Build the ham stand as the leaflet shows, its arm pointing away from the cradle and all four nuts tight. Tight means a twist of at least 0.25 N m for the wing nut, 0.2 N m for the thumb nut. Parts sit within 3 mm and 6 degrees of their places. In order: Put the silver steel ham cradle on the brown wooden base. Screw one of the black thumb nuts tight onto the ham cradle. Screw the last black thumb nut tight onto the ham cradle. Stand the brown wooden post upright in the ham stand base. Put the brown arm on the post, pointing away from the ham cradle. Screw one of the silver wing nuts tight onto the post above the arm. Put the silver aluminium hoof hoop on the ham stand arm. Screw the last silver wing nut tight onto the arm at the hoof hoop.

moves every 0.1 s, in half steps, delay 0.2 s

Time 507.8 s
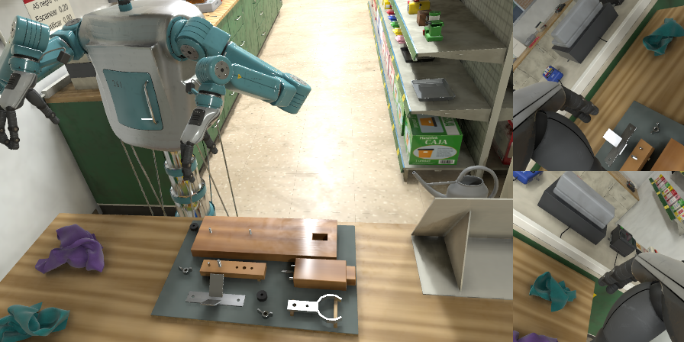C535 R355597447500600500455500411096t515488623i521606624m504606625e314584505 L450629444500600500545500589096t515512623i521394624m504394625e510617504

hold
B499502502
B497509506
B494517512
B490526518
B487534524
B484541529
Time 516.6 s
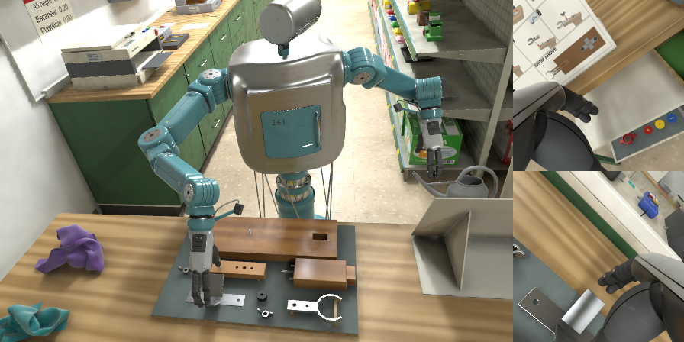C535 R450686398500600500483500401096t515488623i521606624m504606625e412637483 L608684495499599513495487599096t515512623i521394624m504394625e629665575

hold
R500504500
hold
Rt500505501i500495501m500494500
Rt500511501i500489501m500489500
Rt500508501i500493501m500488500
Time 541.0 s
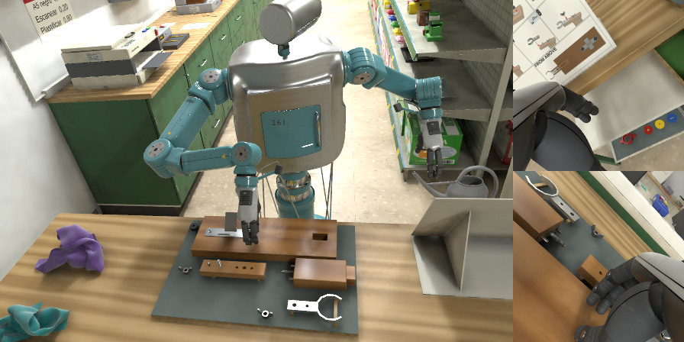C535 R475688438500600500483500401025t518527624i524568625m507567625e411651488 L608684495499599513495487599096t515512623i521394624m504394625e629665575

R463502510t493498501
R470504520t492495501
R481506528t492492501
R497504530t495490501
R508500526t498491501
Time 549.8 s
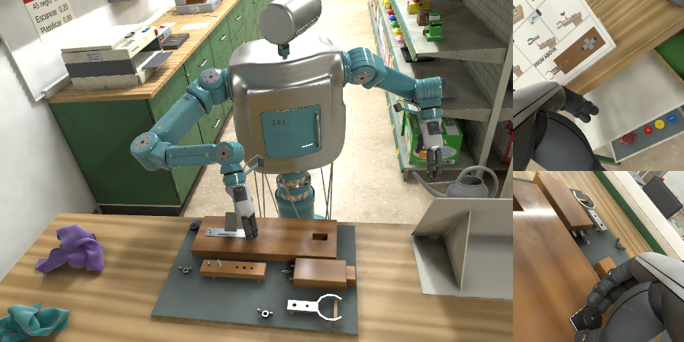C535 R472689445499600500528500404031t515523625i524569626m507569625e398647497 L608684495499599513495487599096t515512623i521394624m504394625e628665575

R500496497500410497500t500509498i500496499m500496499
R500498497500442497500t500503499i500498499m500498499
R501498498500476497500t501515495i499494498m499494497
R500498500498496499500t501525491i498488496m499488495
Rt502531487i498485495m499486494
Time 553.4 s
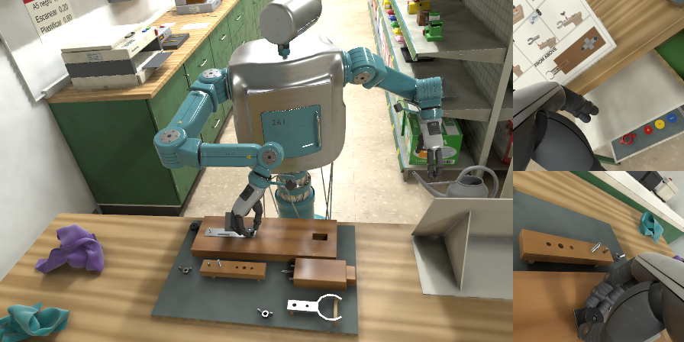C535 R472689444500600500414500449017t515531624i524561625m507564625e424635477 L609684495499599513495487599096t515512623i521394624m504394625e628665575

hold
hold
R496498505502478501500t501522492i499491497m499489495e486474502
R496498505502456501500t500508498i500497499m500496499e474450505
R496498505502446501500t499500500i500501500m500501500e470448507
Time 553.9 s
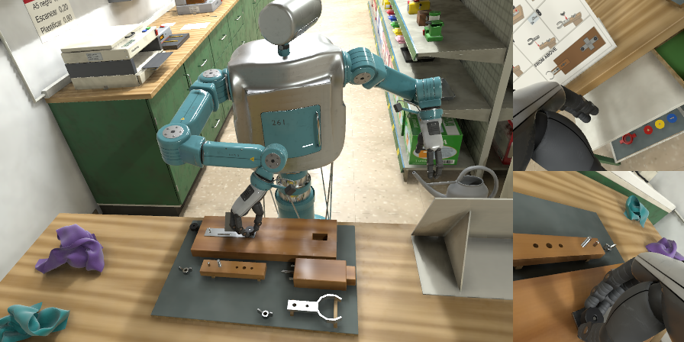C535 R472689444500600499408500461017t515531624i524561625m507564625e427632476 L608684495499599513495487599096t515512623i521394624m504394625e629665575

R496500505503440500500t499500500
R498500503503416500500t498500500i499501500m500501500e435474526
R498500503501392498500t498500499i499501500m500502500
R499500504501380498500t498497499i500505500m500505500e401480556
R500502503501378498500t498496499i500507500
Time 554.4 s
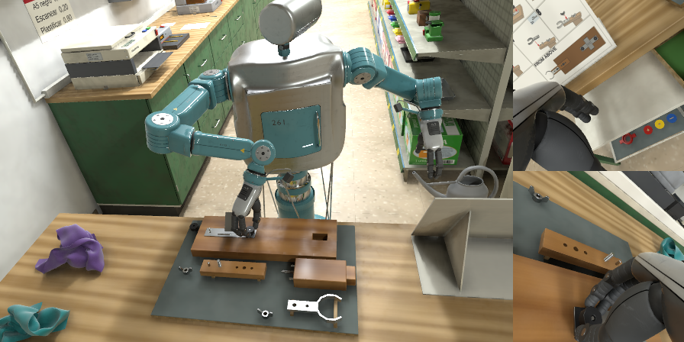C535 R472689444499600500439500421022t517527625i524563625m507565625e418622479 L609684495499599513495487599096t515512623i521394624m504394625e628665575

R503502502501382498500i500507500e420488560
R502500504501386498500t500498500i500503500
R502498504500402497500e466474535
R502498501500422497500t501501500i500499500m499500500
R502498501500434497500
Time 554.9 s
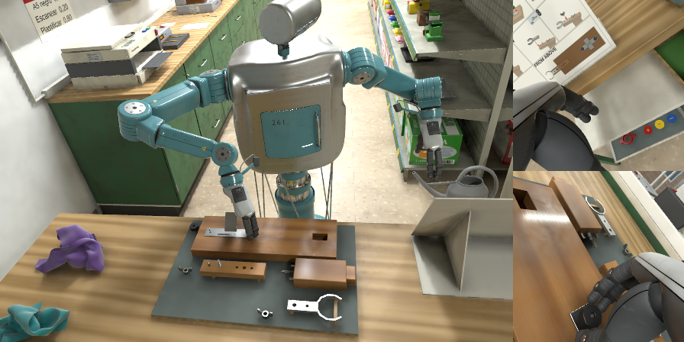C535 R471689445498600501538502408032t515523624i524571625m507570625e397618492 L608684495499599513495487599096t515512623i521394624m504394625e628665575

R500500500500438497500t500501500
R500498497498440499500e498514499
R501500498500440500500e498542496
R502500501500438500500e499560494
R502498501500434500500e507564490
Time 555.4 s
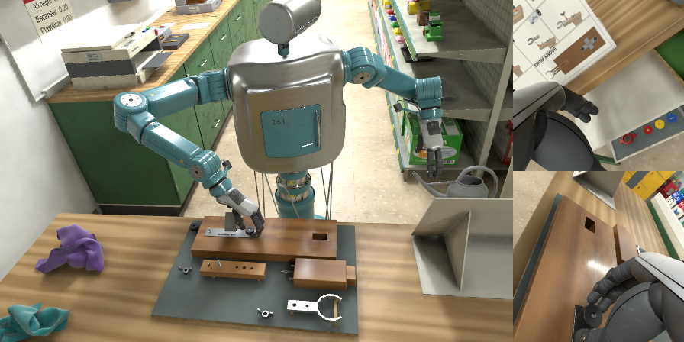C535 R471689445499600500585501447031t515524624i524570625m506570625e395614495 L608684495499599513495487599096t515512623i521394624m504394625e628665575

R499500502500414500500e529564474
R500502500500394500500t500502500i500497500m500497500
R502502501501382498500t500508500i500492500m500491500
R503500500500388500500t500506500i500493500m500494500
R503500500500428500500t501508498i500496499m500497498
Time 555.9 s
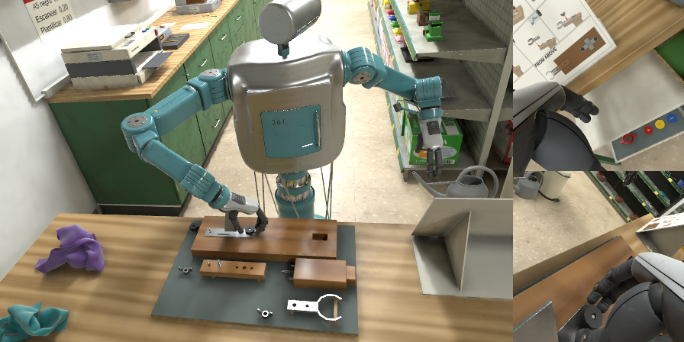C535 R471689445499600500599501517030t515524624i524569625m506570625e401630489 L608684495499599513495487599096t515512623i521394624m504394625e628665575

R500500500499472502500t501518494i499493497m500493496
R500500500t501528490i498489496m500489495
Rt501528489i498489496
Ri498488496m499488495
R502498501500518503500e486490505
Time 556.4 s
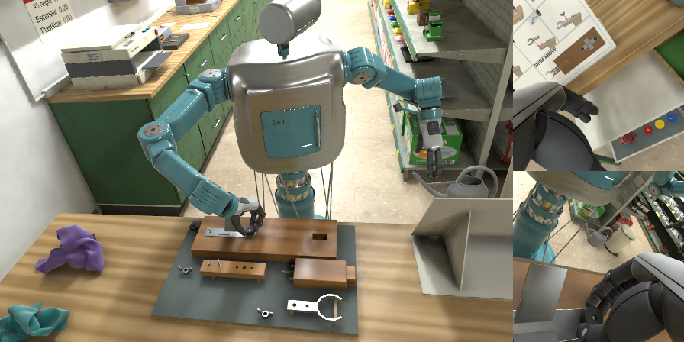C535 R471689445501600500576499565018t517530624i524563625m506564624e413632482 L608684495499599513495487599096t515512623i521394624m504394625e628665575

R502498501500550503500
R502498501499574502500
R502498501498582499500e438488543
R502500501500582500500
R500498500500582500500
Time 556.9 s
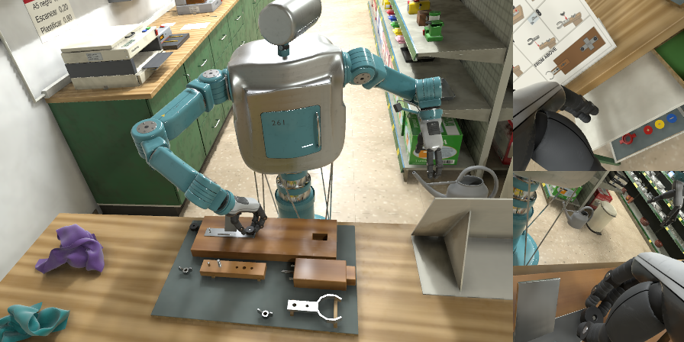C535 R471689445499600500592501539017t517531624i524562624m505564624e406631486 L608684495499599513495487599096t515512623i521394624m504394625e629665575

R500498500500564497500
R500498500500532497500t500526489
R501498498
hold
hold
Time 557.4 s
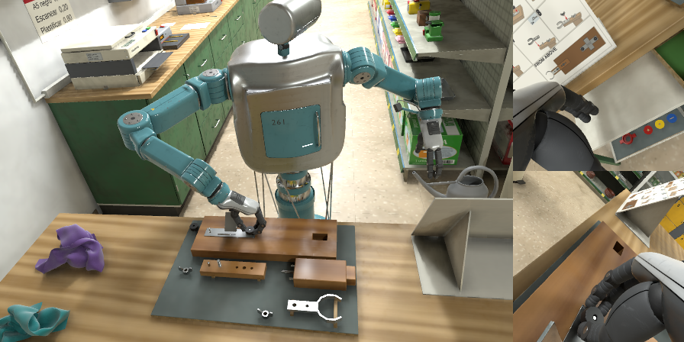C535 R471689445500600500598500481017t516531624i524562624m505564624e395628494 L608684496499599513495487599096t515512623i521394624m504394625e628665575

R500500497499532502500e492482507
R500500497500562503500
R500498500500574500500
R500500500500576500500e489510512
R501500498500578500500e495534506
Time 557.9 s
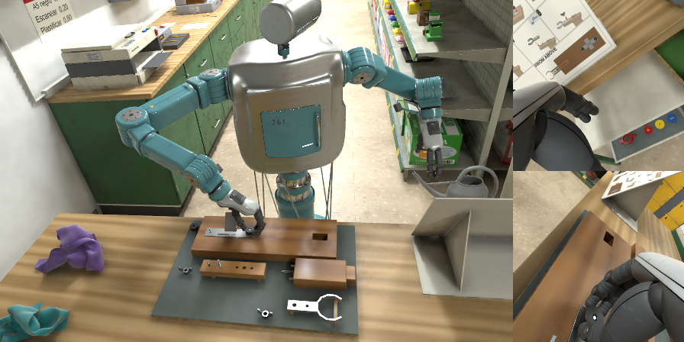C535 R472689445499600500592501460017t516531623i524562624m505564624e394625495 L608684496499599513495487599096t515512623i521394624m504394625e628665575

R500500497500584500500
R498498496498580499500
R498498496498548499500
hold
R497498498500502500500
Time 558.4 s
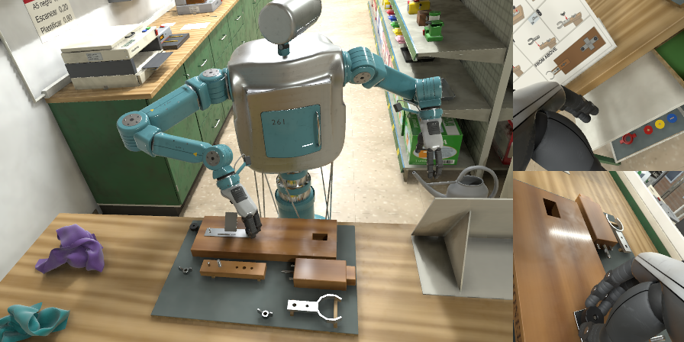C535 R472689445500600501543501410017t515531623i524562625m505565624e394630495 L609684495499599513495487599096t515512623i521394624m504394625e628665575

hold
R497498498500502500500
R497498498500524500500
R498498496502554501500
R498498496502572501500
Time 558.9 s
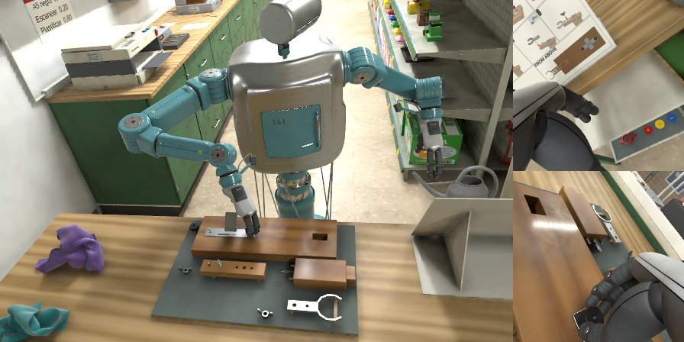C535 R472689445500600500534500406017t515531623i524563625m505565624e395631495 L608684495499599513495487599096t515512623i521394624m504394625e628665575

R497498498500578500500t500525490e551508458
R497498498499578502500
R497498498500578503500
R496498499502556501500
R496498499500526500500
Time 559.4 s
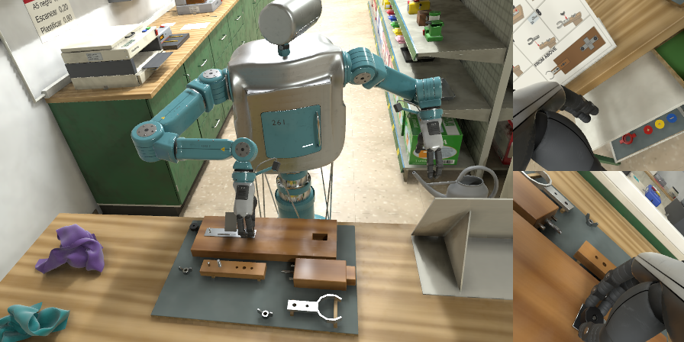C535 R472689445500600500470500404017t515531623i524562625m505565624e406634486 L609684495499599513495487599096t515512623i521394624m504394625e629665575

hold
hold
R496498499502524501500e520494490
R496498499502550501500e540482477
R496500499502562501500e549466472
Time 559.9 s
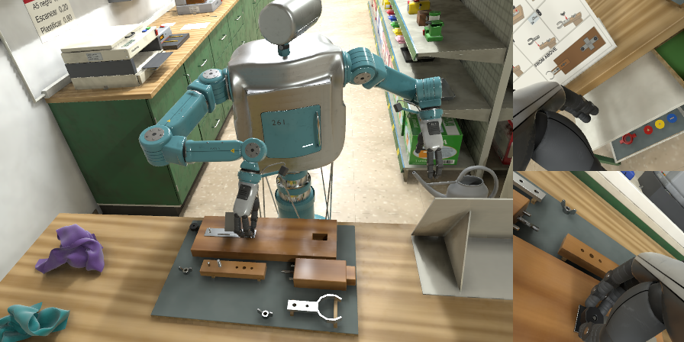C535 R472689445501600500451500413017t515531623i524562625m505565624e412636483 L608684495499599513495487599096t515512623i521394624m504394625e629665575

R494500501502562501500e550458473
R494498501502562501500e550456477
R496498502502560501500e545460484
R496498502502538501500
hold
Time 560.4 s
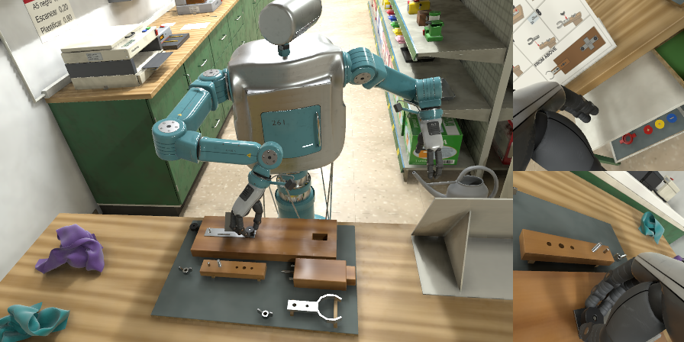C535 R472689444500600500413500451017t514531623i524562624m505565624e424628476 L608684495499599513495487599096t515512623i521394624m504394625e629665575

hold
hold
R496498505501478498500t500514496i499494498m500493498e488468503
R495498506501456498500t501500500i500499500m500499500
R494498505503446500500t500499500i500501500m500501500e463468512
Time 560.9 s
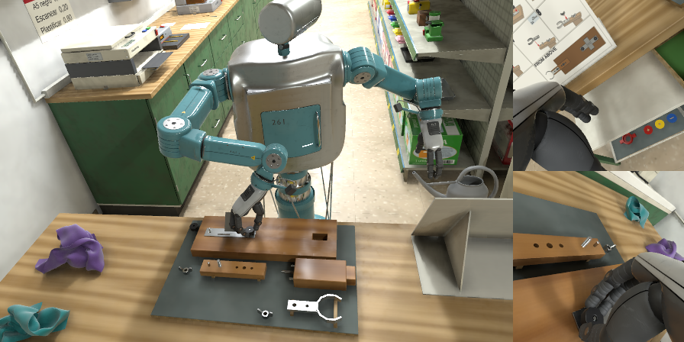C535 R472689444500600499409500459017t514531623i524562624m505565624e428626475 L609684495499599513495487599096t515512623i521394624m504394625e628665575

R496500505502442501500t499501500e462476514
R498500503502428501500t497501500
R499502502503412500500t497501499i500501500m500502500
R499502502503404500500t497498499i500504500m500504500e423484540
R499500502503402500500m500502500
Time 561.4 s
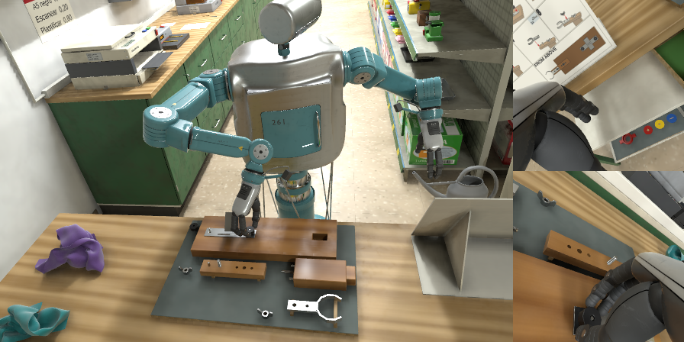C535 R472689445500600500444500417022t516527624i524564625m505566625e419619478 L608684495499599513495487599096t515512623i521394624m504394625e628665575

R499500502500402500500t499498499i500502500
R499502502501402498500t501502501i500499501m501499501e434490551
R499502504503402500500t501508501i500492501m501493501
R500500503501408498500t501502500i500499500m501500500
R500498500500440497500t502511497i499494498m500494498
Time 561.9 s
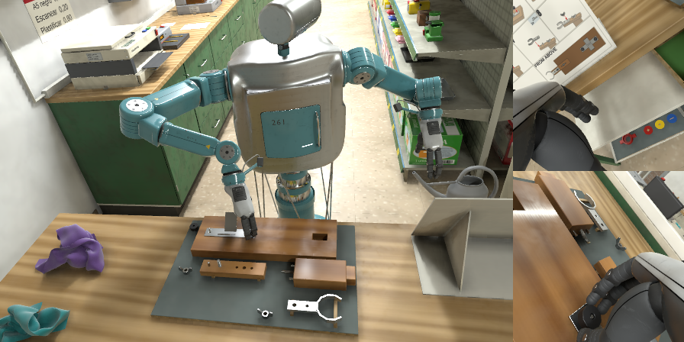C535 R471689445499600501527501404026t514526624i524567625m506568625e401616490 L608683495499599513495487599096t515512623i521394624m504394625e628665575

Rt502520493i498490496m500491496
Rt503527490i498485495m499486495
Rt501519494i498489497m500491497
hold
Rm500492497
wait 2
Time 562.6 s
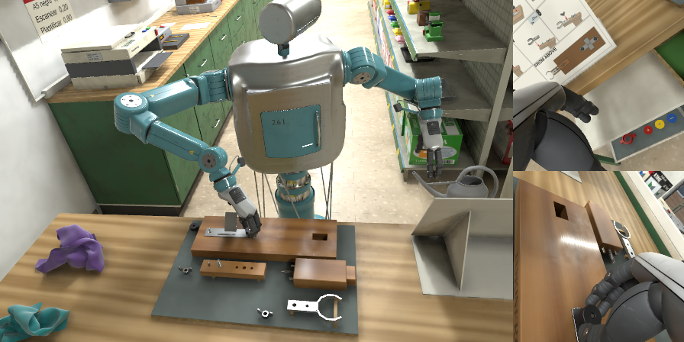C535 R471689445500600501559501419018t515530624i523565625m506564625e396614494 L608684495499599513495487599096t515512623i521394624m504394625e628665575

R502496501
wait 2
R503498502500530500500
R504498501500562500500e520508480
R504498501498576499500t503520493i499489496m499491496
R503496500497578500500t504522492i499488496m499489495
R503496500499578502500t505525491i498487496m499488495e554504458
R503496500500574500500t505527489i498486495m500487494
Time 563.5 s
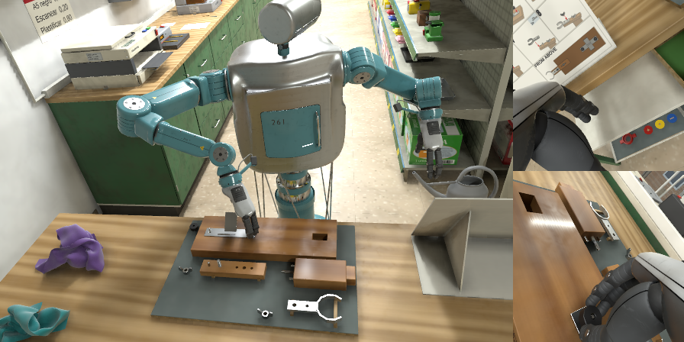C535 R472689445500600501527501404018t513530624i523564625m506564625e399616491 L608684495499599513495487599096t515512623i521394624m504394625e628665575

R501496498500548500500
hold
R500496500499504502500
Rt507526490
hold
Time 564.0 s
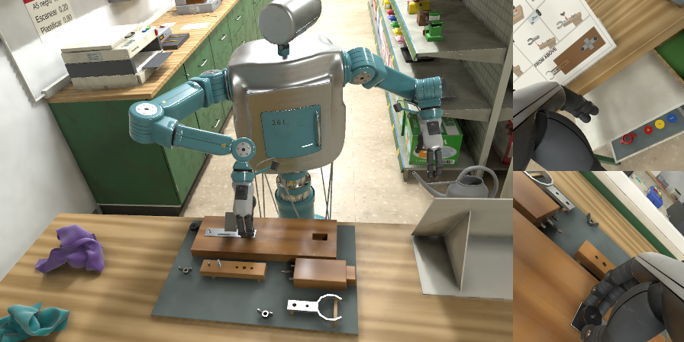C535 R472689445500600501479501402017t511531623i524563625m506564625e409617484 L608684495499599513495487599096t515512623i521394624m504394625e628665575

R501496498500516500500
R501496498500546500500e536500479
R501496498500568500500t508527490
R501496498500574500500
R501496498500576500500e556510475
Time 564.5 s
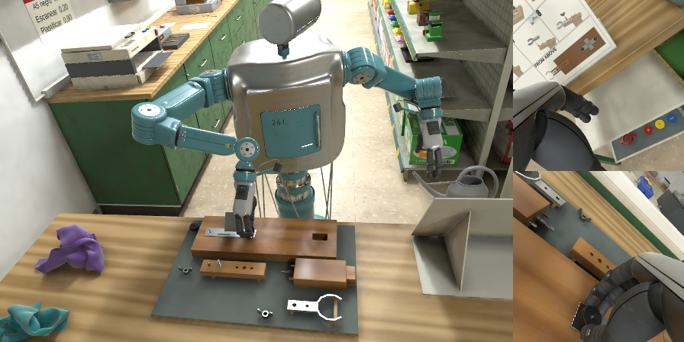C535 R472689445500600501464500407018t512531624i524563625m507564625e412618482 L608684495499599513495487599096t515512623i521394624m504394625e628665575

R501498498499576502500
R501496498499560502500e548500483
R497496500499530502500
Rt510526489i497489496m499485493
R497496500500502500500
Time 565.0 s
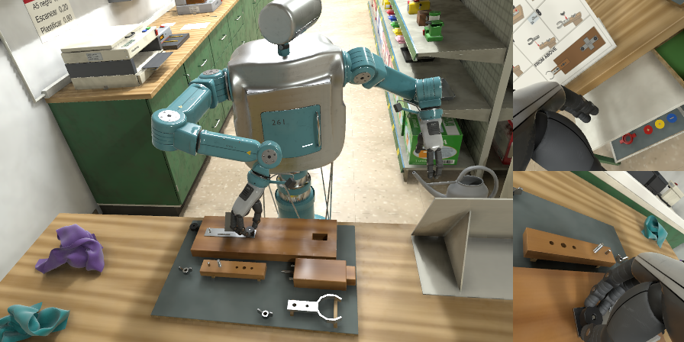C535 R472689445500600500416500446017t511531623i525562625m507565625e426620476 L608684495499599513495487599096t515512623i521394624m504394625e629665575

hold
R497498500500504500500 L500500500
R497498500500516500500e511486498
R497496500502526501500e524482495
R497496500500522503500t511527490
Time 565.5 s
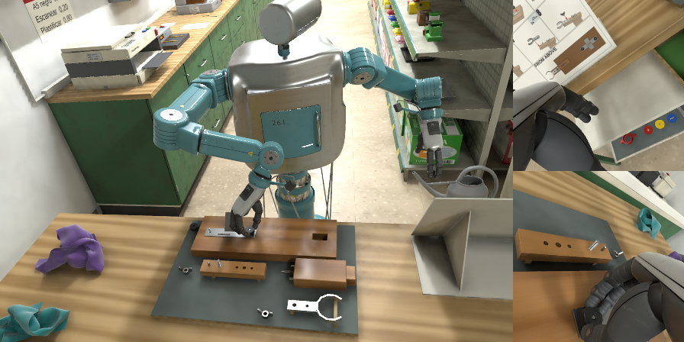C535 R472689445501600500414500449017t512531623i524562625m506565625e427620475 L608684495499599513495487599096t515512623i521394624m504394625e629665575

hold
hold
R496498502500480500500t508521493i498492497m499489495
R495498504500456500500t502507498i499497499m500496499
R496498502500446500500t499500500i500501500m500501500e463480512
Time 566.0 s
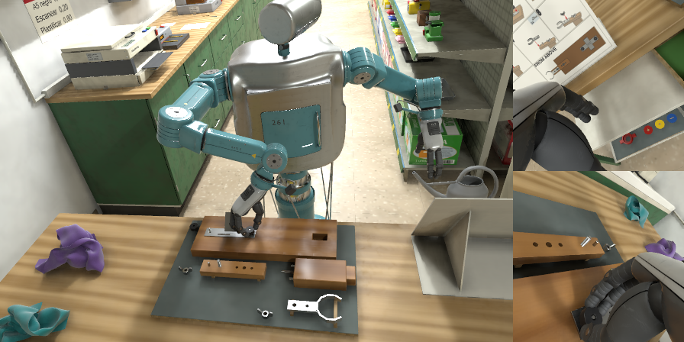C535 R472689445500600500408500461017t513531624i524562625m506564625e430618475 L608684495499599513495487599096t515512623i521394624m504394625e629665575

R496498502500448500500t498499500m501502500
R499496502500456500500t497499499i500501500m500503500
R499496502500468500500t497499499i500502500m500503500
R499498502500482500500t499495499i500505500m500505500
Rt501495500i499506500m500503500
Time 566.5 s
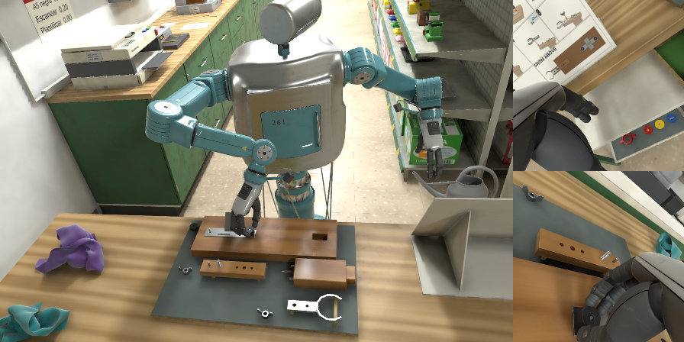C535 R472688445500600500432500427023t513527624i524565625m506566625e422615477 L608684495499599513495487599096t515512623i521394624m504394625e628665575

Rt502497500i499504500
Rt502499501
Rt502500501
hold
hold
hold
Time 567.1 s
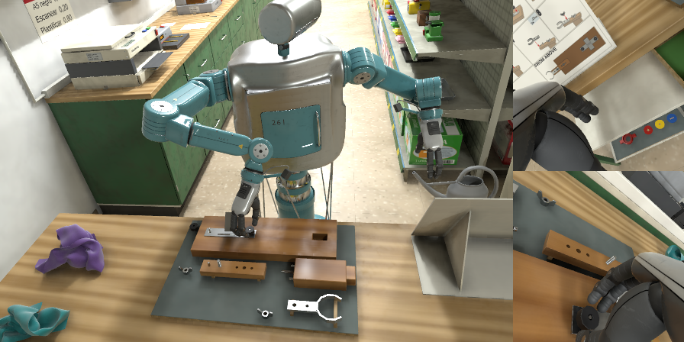C535 R471688445500600500438500422032t514523624i523570625m506570625e420614478 L608684495499599513495487599096t515512623i521394624m504394625e629665575

R498502499
hold
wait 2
R500500500500452500500e461488518
R500502500502404501500
R499502502502382501500e405488554
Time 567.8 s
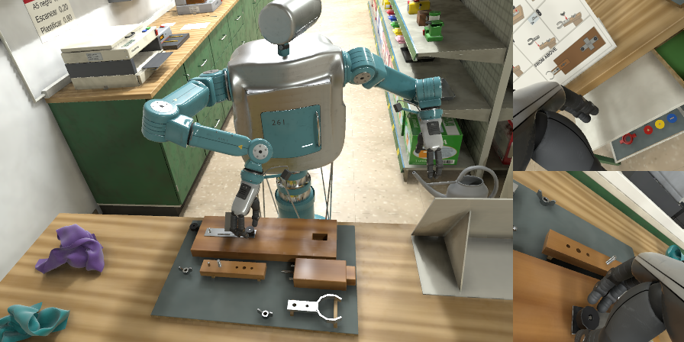C535 R472688445500600500441500420032t515523624i523570625m506570625e420614478 L608684495499599513495487599096t515512623i521394624m504394625e629665575

R499502502501382498500t500503500i500498500m500498500
R502500501501388498500t500509500i500493500m500493500e429486554
R499500502500394500500t500512500i500489500m500489500
R500498500498424499500t500502499i500499500m500500501
R500500500498464496500t501508497i499497499m500497498
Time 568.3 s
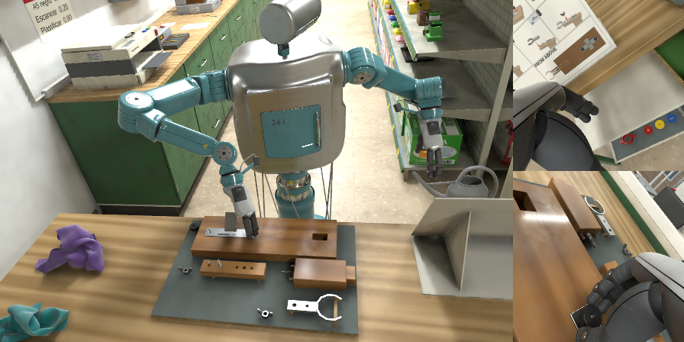C535 R471689445499600501537501407023t515528625i524566625m506566625e401611490 L608684495499599513495487599096t515512623i521394624m504394625e628665575

R500500500t501520493i499492497m500493496
Rt502529489i498487496m499488494
Rt502527490
R501498498500508500500t502527489i498486495m499487495
R503500500502540501500m500487495e504520491
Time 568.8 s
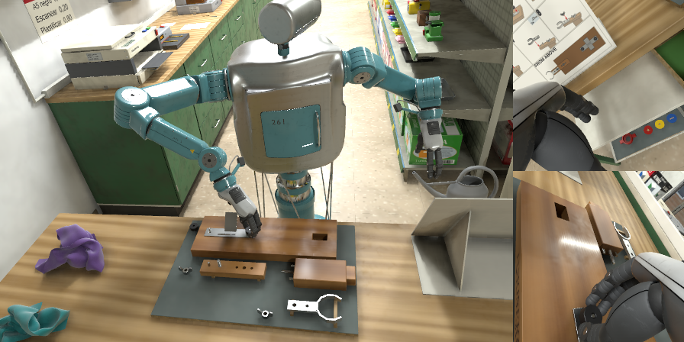C535 R471689445500600500559500419018t515531624i524565625m506565624e397610494 L608684495499599513495487599096t515512623i521394624m504394625e628665575

R503498500499570502500
R501498498499584502500
R500498497500588500500
R498498496500588500500t508527489m499484493e561506456
R498498496497580500500
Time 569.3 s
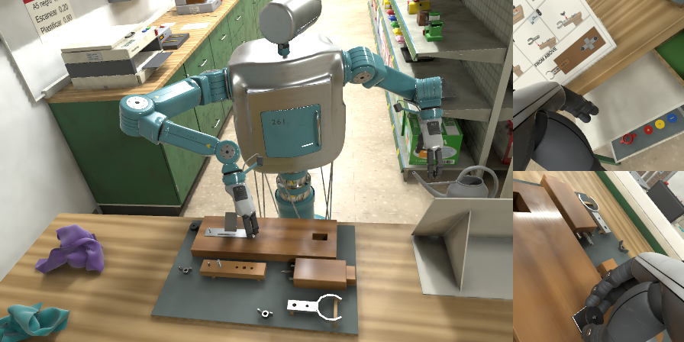C535 R472689445500600501514501401017t510532623i524562624m506566625e401614490 L609684495499599513495487599096t515512623i521394624m504394625e628665575

R497498498499550502500t513526490i497490497
Rt515526490
hold
Rt517527489
Rt514526490
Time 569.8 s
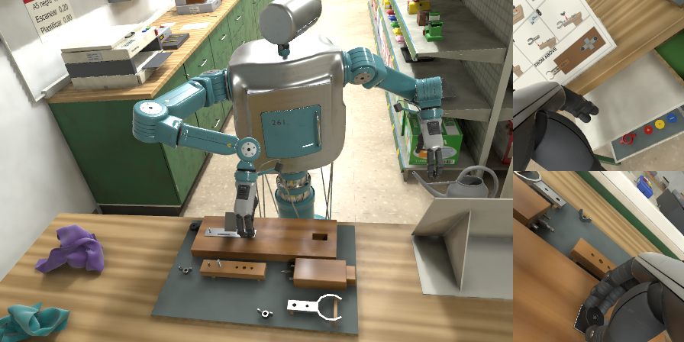C535 R472689445500600500469500405015t507533623i524561624m506566625e412616482 L608684495499599513495487599096t515512623i521394624m504394625e629665575

R493498500500488500500t508513497i499496499m500493498
R493498500500468500500t499500500i500499500m500499500
R493498500500452500500t499499500i500501500m500501500e460490527
R494500501500446503500t498499500i500502500m500502500
R496498499500452503500t498499499i500502500m500503500
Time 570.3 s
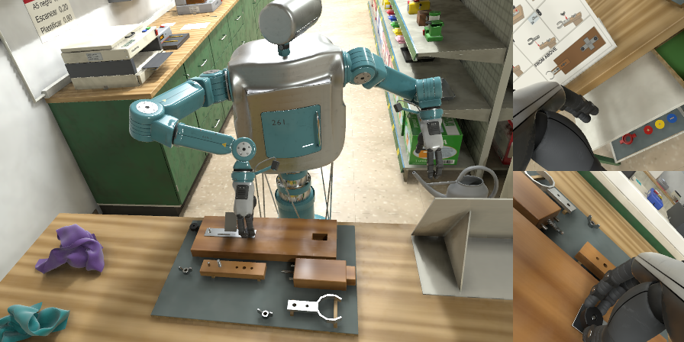C535 R472689445501600500484500401019t509530624i525562625m506566625e409616484 L608684495499599513495487599096t515512623i521394624m504394625e629665575

R497498500500462500500t499499499i500502500m500504500
R499484502501476498500t503494500i499506500m500504500
R499462502t505498501i499503500m500499500
R500440500500496500500t505493501i499507500m500503500e492462514
R499422502t504495501e491452518
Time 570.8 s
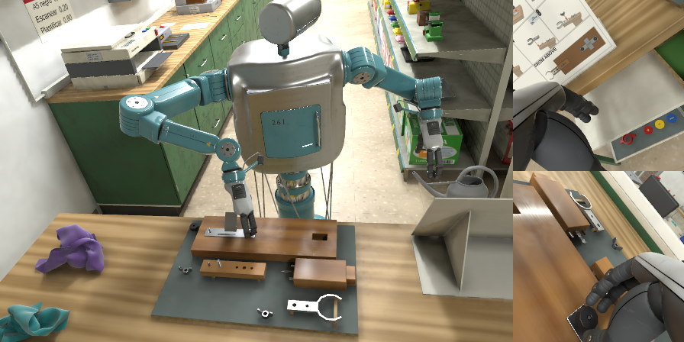C535 R471686445500600500517500401028t509526623i524568625m506571625e401614490 L608684495499599513495487599096t515512623i521394624m504394625e628665575

R481418508500502500500t503495500
R457426518t502498500
R435458526501504498500
R420496530500506500500
R413526532502506501500
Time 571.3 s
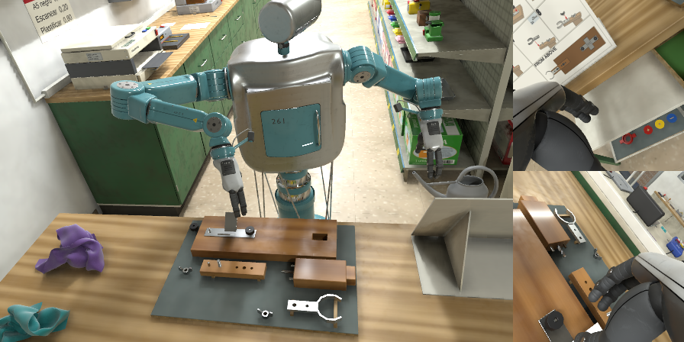C535 R465667447500600499517499401037t514521624i524573625m506573625e395605497 L608684495499599513495487599096t515512623i521394624m504394625e628664575

R413538532502506501500
R415542534
R415544534500504500500
R419544532500506500500
R424544531502506501500
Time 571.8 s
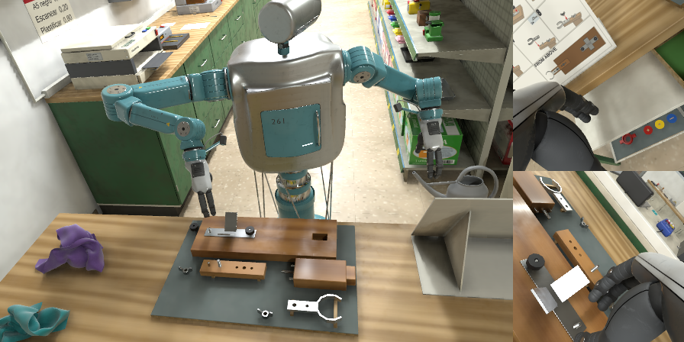C535 R443675456500600500512500401038t514520624i524573625m506573625e379615518 L608684495499599513495487599096t515512623i521394624m504394625e628664575

R439542524502504501500
R458540516
R478528509500502500500
R493514502
hold
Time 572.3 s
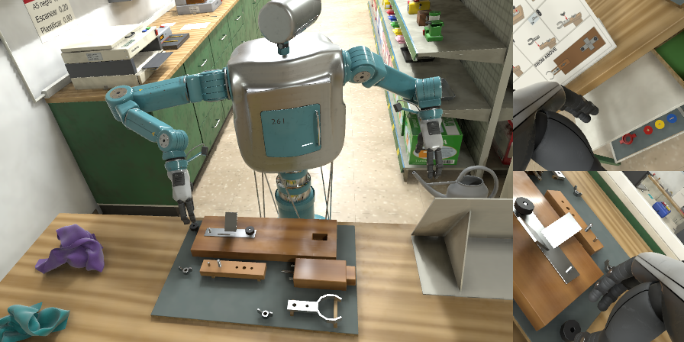C535 R427686462500600500508500400038t514520624i524573625m506573625e373624537 L608684495499599513495487599096t515512623i521394624m504394625e628664575

R500500500
hold
R500502500
R500516500
R502530501
R502538501
R502538501
